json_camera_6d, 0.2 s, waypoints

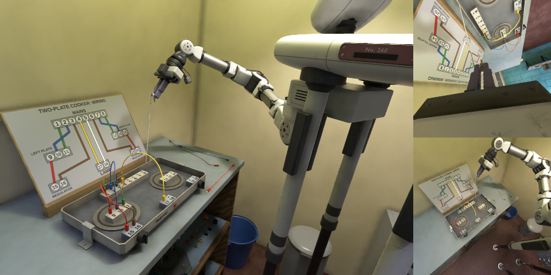R -195 -166 908, -47 86 -21, 73 24 -64, 7. Base. Camera 539, 9 -93 -35
{"arm": {"position": [-0.195, -0.166, 0.908], "rotation": [0.502, 0.451, 0.738, 0.726, 0.243, -0.643], "gripper": 0.007}, "base": [0.000, 0.000, 0.000]}

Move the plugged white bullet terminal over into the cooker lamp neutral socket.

{"arm": {"position": [-0.190, -0.176, 0.904], "rotation": [0.474, 0.475, 0.741, 0.725, 0.266, -0.635], "gripper": 0.000}, "base": [0.000, 0.000, 0.000]}
